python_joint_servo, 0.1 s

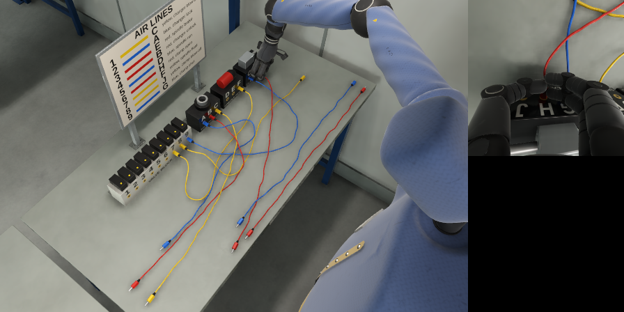R joints 83 46 -122 47 -52 31 2, 888 -669 889, 8 20 -98, -15 97 19, 0, tips 0 -10 157, 15 7 159, -15 11 161. Torso joints 897. Base. Camera 125 411 2230, 36 -42 -83, -76 -65 0
arm.servo_j([1.453, 0.811, -2.121, 0.813, -0.906, 0.536, 0.038])
arm.gripper.move(0.000)
arm.move_thumb(0.000, -0.010, 0.157)
arm.move_index(0.015, 0.007, 0.159)
arm.move_middle(-0.015, 0.011, 0.161)
torso.move(0.897)
base.move(0.000, 0.000, 0.000)

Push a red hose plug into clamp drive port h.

arm.servo_j([1.445, 0.776, -2.130, 0.756, -0.907, 0.566, 0.027])
arm.move_thumb(0.000, -0.002, 0.153)
arm.move_index(0.015, 0.001, 0.156)
arm.move_middle(-0.015, 0.002, 0.156)
base.move(0.000, 0.000, -0.001)
